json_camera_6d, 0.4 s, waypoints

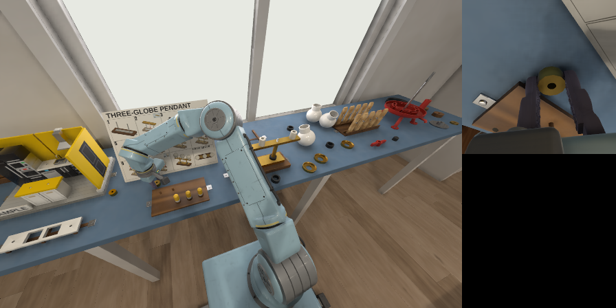R -324 132 664, 0 72 69, 25 -67 70, 26. Base. Camera 1429, 0 -72 -69
{"arm": {"position": [-0.324, 0.132, 0.664], "rotation": [-0.968, -0.175, 0.182, 0.252, -0.668, 0.700], "gripper": 0.026}, "base": [0.000, 0.000, 0.000]}

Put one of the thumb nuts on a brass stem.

{"arm": {"position": [-0.220, 0.028, 0.602], "rotation": [-0.995, 0.068, -0.075, -0.101, -0.683, 0.723], "gripper": 0.009}, "base": [0.000, 0.000, 0.000]}
